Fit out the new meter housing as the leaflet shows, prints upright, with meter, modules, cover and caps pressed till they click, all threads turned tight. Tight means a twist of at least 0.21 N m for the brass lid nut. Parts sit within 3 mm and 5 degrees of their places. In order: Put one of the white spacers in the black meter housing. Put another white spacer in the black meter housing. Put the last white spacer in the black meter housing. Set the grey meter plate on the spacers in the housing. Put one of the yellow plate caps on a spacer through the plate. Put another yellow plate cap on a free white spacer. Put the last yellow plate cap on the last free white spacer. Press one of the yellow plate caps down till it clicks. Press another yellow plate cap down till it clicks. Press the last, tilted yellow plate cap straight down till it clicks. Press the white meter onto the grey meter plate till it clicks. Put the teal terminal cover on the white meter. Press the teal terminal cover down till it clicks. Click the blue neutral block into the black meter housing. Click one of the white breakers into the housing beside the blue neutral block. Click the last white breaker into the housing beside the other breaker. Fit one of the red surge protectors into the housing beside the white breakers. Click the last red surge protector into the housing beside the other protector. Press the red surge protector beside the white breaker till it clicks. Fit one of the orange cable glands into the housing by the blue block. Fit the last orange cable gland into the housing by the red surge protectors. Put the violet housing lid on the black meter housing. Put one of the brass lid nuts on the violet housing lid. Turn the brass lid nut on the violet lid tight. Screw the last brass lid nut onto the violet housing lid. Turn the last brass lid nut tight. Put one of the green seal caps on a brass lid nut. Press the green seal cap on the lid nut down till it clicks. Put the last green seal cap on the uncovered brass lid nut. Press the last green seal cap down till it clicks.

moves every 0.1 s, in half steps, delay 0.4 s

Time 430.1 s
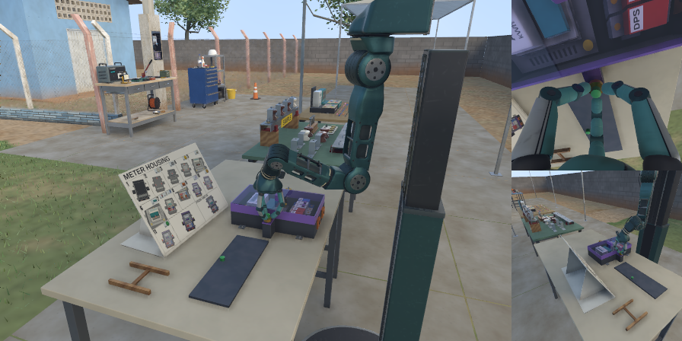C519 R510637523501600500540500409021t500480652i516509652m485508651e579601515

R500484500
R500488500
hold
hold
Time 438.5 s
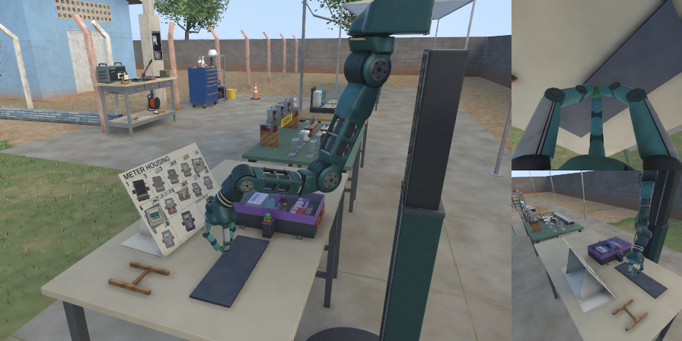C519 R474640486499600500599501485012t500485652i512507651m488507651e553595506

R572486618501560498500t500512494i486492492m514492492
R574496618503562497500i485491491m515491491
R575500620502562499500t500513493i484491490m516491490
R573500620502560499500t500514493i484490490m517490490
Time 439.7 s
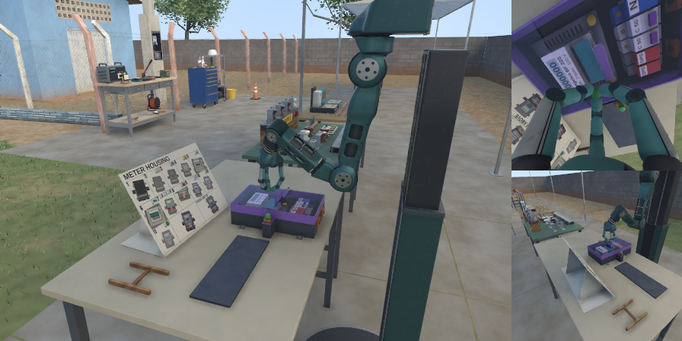C519 R517624557500600499516499401010t500486651i511506651m489506651e572600520

R537536560504530499500t500521488i476485482m524485482
R516540527504514499500t500522487i475485481m525485481
R506530507i474484480m526484480
R502516501502502499500t500523486i474484479m527484479
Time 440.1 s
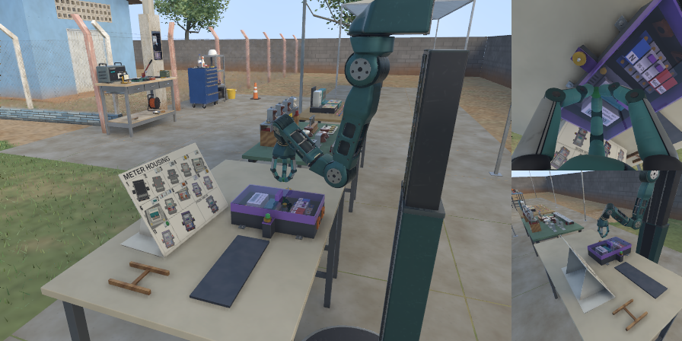C519 R531626582500600499474499404010t500486651i511506651m489506651e570599527

R500508500i473483478m527483478
hold
hold
hold
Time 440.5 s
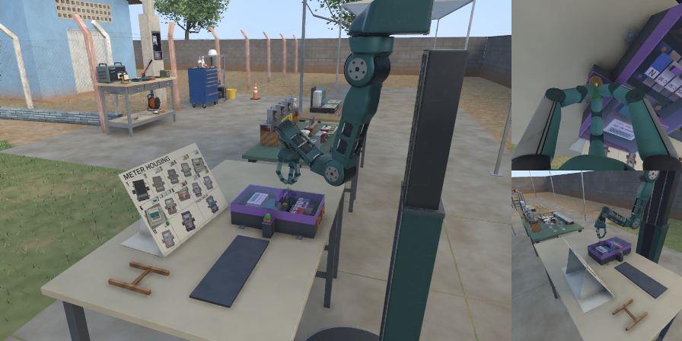C519 R535632588500600500464500407010t500486651i511506651m489506651e571599527

R500500500
hold
hold
R500502500
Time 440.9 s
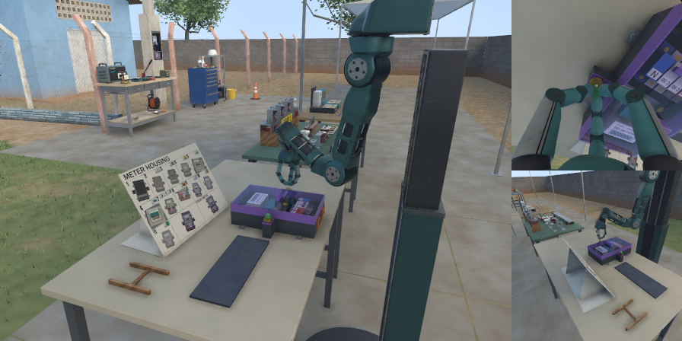C519 R535633588500600500464500407009t500486651i511506651m489506651e571599527

R499504498
R498508499
R498510499i473483478m527483478
R499510498i473483478m527483478
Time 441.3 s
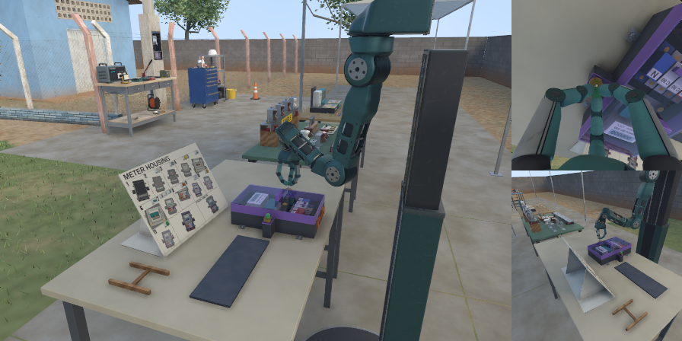C519 R535633588500600500464500407009t500486651i511506651m489506651e571599526

R502510499i473483478m527483478
R500510500i473483478m527483478
R500512500i473483478m527483478
R502510499i473483478m527483478
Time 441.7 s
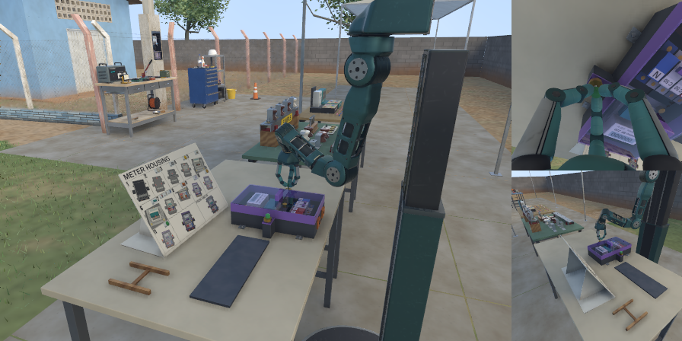C519 R535635587500600500464500407009t500486651i511506651m489506651e571599526

R502504499t500519489i479486484m522485484
Ri479486484m521486484
Rt500521487i476484481m524484481
Rt500524485i473483478m527482478
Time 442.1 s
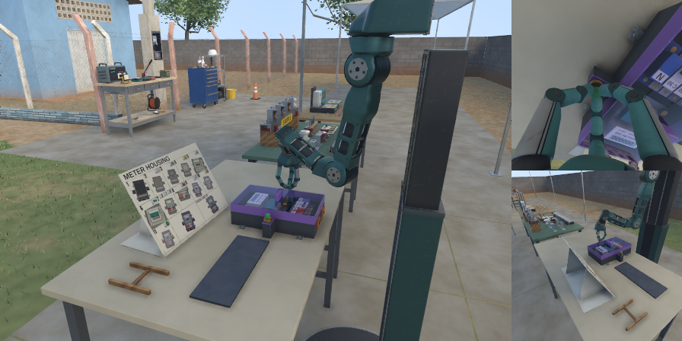C519 R534637588500600500464500407009t500486651i511506651m489506651e572600526

Rt500514493i484490490m516489490
Rt500501499i498499499m502499499
Rt500499500i501500500m499500500
Rt500498500i501501500m499501500
Rt500498500i502501500m499501500
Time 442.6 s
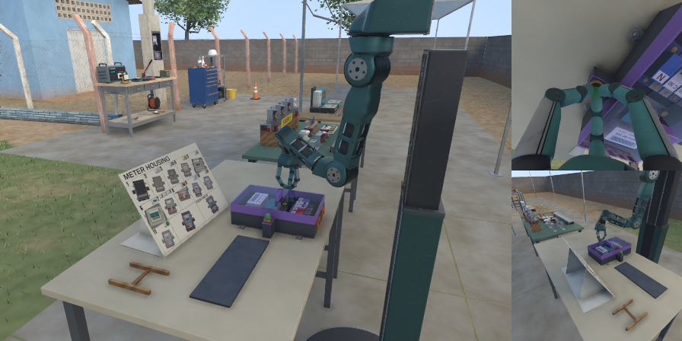C519 R534637588500600500464500407010t500486651i511506651m489506651e572600526

Rt500498500i502501500m498501500
Rt500497500i503502500
Rt500498500i502501500m498501499
Ri502501500m498501500
Ri503501501m497502501
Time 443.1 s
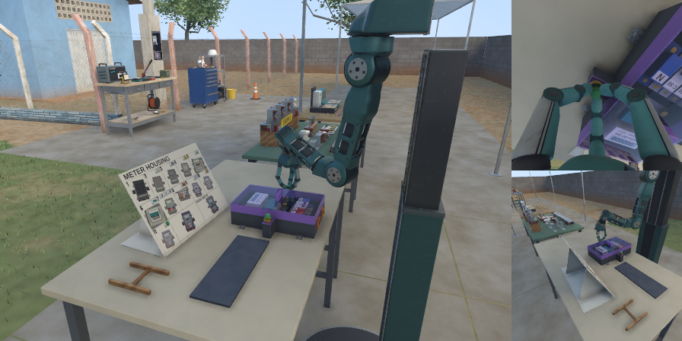C519 R535637587500600500464500407015t500483652i513507651m486508652e572600525

R500496500t500499500
R500488500i503501501
R500484500t500498501
R498484501
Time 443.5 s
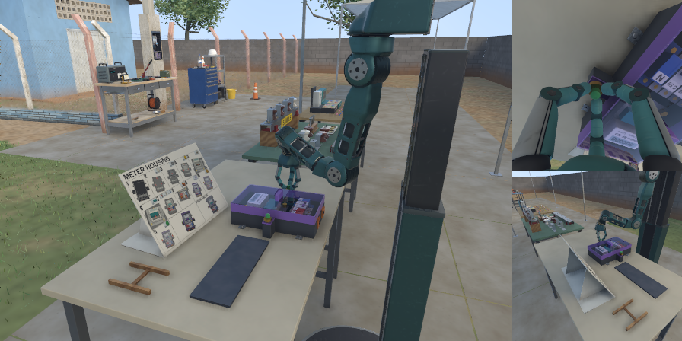C519 R535637587500600500464500407021t500480652i516509651m484509651e572600525

R498486501m499501500
hold
R500498500
hold
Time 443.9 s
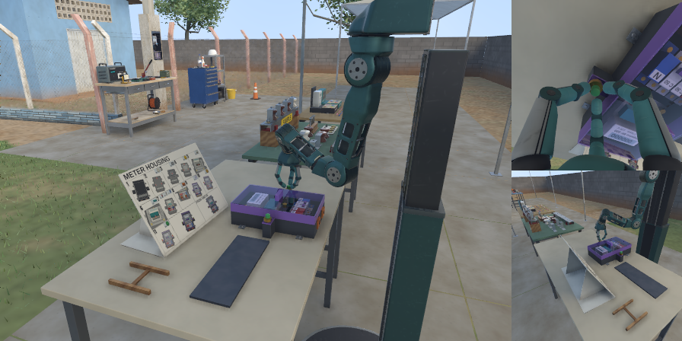C519 R535635587500600500464500407025t500479652i518510652m483510652e571599526

hold
Rt500506499i496498500m504498500
R500498500t500506499
R501496502t500505500
R501496502t500504500i496498500m504498500
R501496502t500504500i496498500m504498500
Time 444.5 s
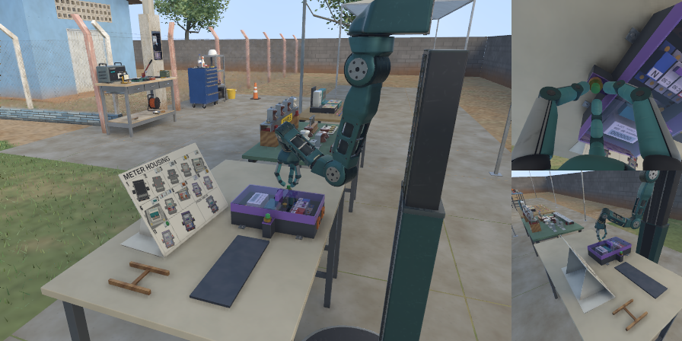C519 R535634587500600500464500407025t500479653i518510652m482510652e571599526

Rt500504500i496498500m504498500
R500500500t500504500i496498500m504498500
Rt500504500i496498500m504498500
Rt500504500i496498500m504498500
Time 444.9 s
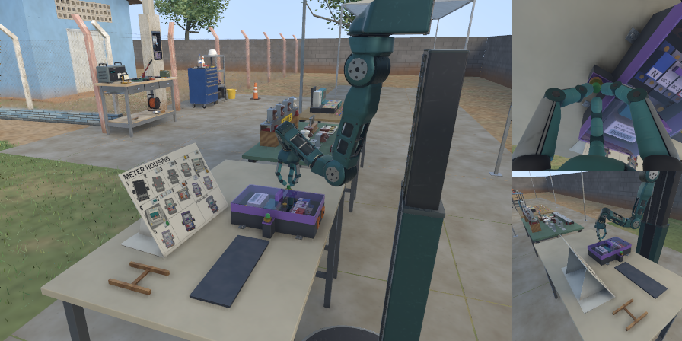C519 R535633588500600500464500407013t500486652i513507652m487508652e571599527

Rt500504500i496498500m504498500
Rt500504500i496497500m504497500
Rt500501500i499499500m501499500
R500504500t500504498i494497497m506497497
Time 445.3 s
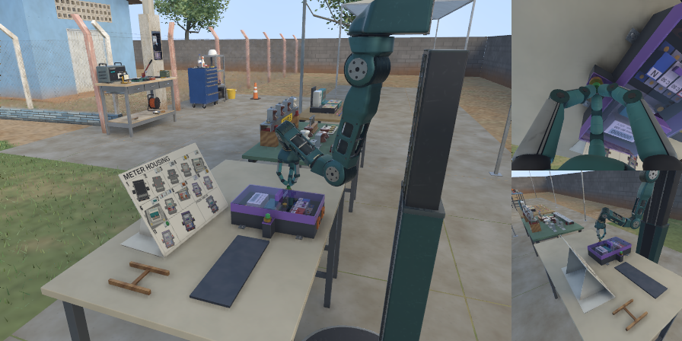C519 R535633588500600500464500407003t500491652i509505652m491505652e571599527

R500508500t500505498
R500510500t500505498
R500512500i494497497
R500516500t500507497i491495495m508495496
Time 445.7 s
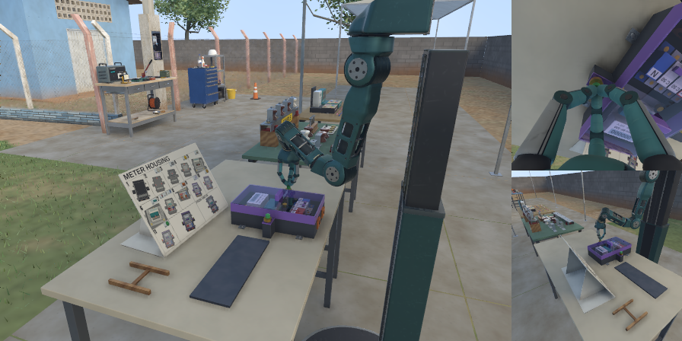C519 R535633588500600500464500407000t500492653i507504653m492504653e571599527

R500520500
R500526500
R502530499
R502534499
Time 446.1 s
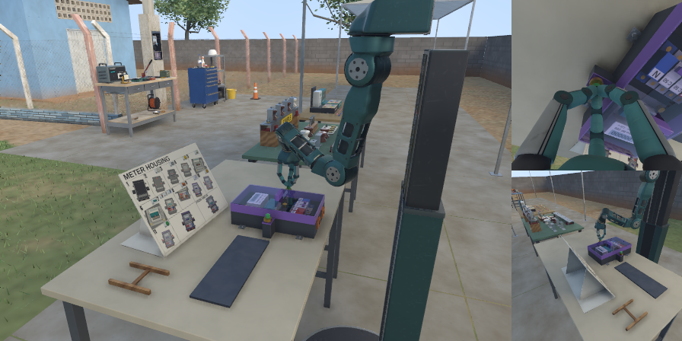C519 R535634588500600501464501407000t500493653i507504653m493504652e571599526

R497502505500500500500
hold
hold
hold
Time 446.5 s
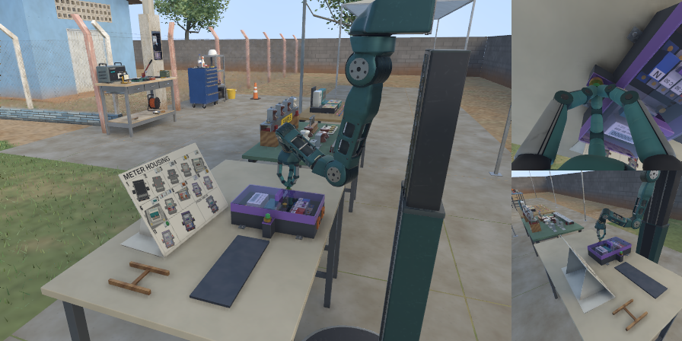C519 R534634588499600502464501407000t500493653i507504653m493504652e571599526

R499506502500500500500
R499504502
R499502502
R499490502t500504498i495497498m505497497
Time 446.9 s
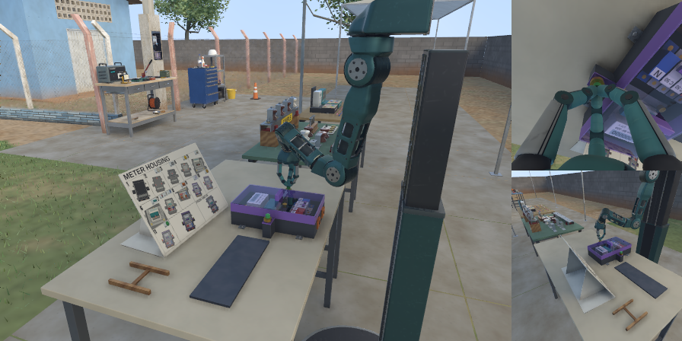C519 R534634588499600501464501407000t500493653i507504653m493504653e571599526

R499470502
R498444501499500498500i494497497
R500436500
R500460500
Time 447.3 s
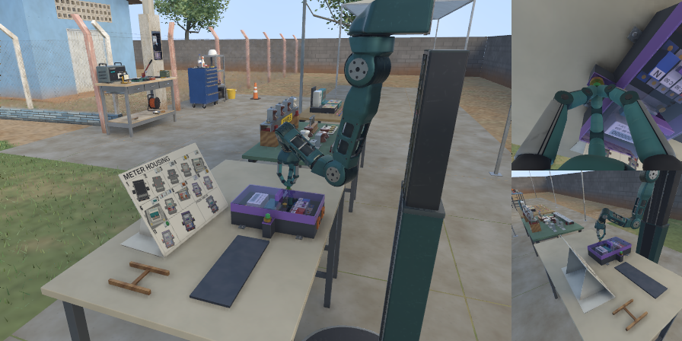C519 R534633588500600501464501407000t500493653i507504653m493504653e571599527

R500486500
R500498500i495497497m505497497
hold
R500496500t500502499i496498498m503498498
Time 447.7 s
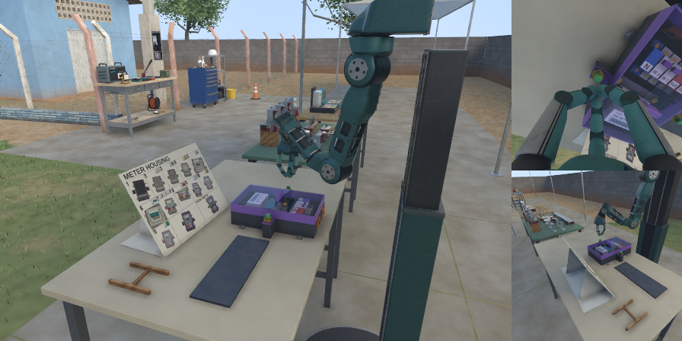C519 R534622588500600501464501407000t500493653i507504653m493504653e567598530

R501476498t500481505i514508505m485508505
R503462497t500449506i546527506m454527506
R501474498t500430500i564537500m437537500
R500492500t500440494i554531495m447531495
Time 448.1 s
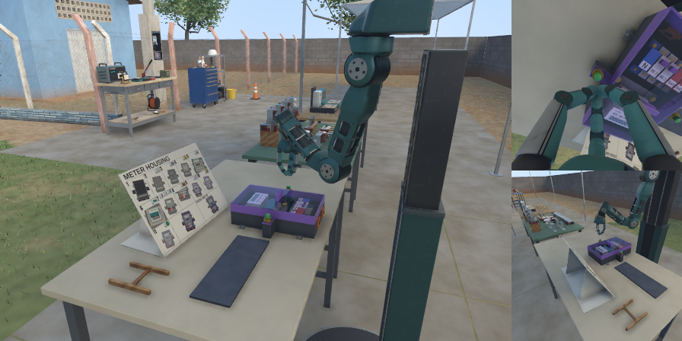C519 R534622588500600501464501407000t500493653i507504653m493504653e567598531

Rt500467493
Rt500488496
hold
hold
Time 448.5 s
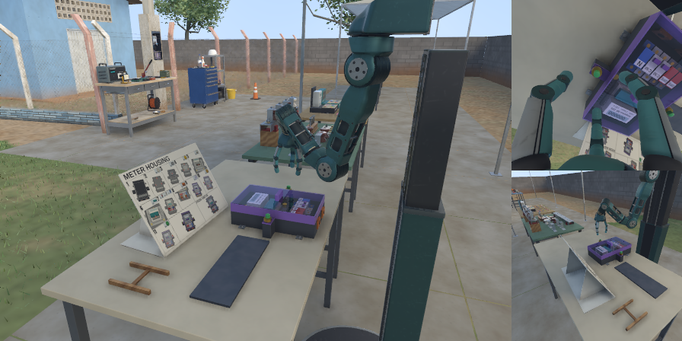C519 R534617588500600501464501407127t500427656i562536658m438536657e565597532

Ri500500499
hold
hold
Rt500501500
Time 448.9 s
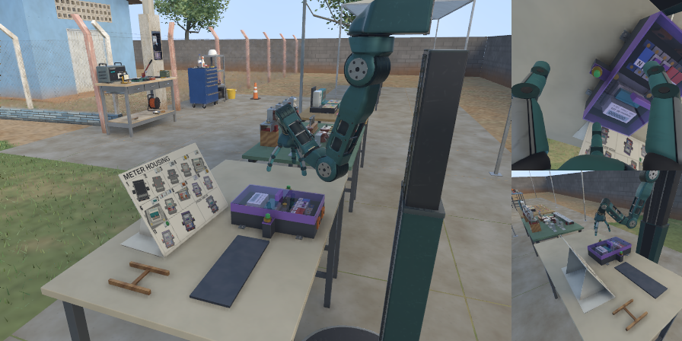C519 R534617588500600501464501407148t500415653i573542653m427542653e565597532

hold
hold
hold
hold
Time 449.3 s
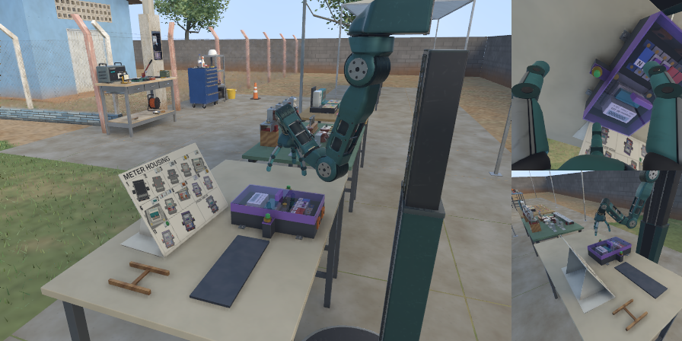C519 R534617588500600501464501407148t500415652i573542652m427542653e565597532

hold
hold
hold
hold
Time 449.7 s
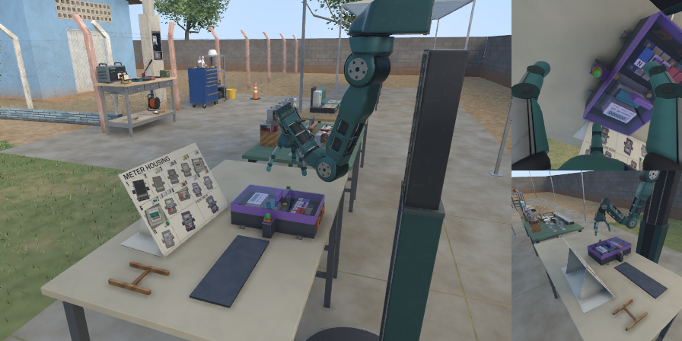C519 R534617588500600501464501407148t500416652i573542652m427542653e565597532

done
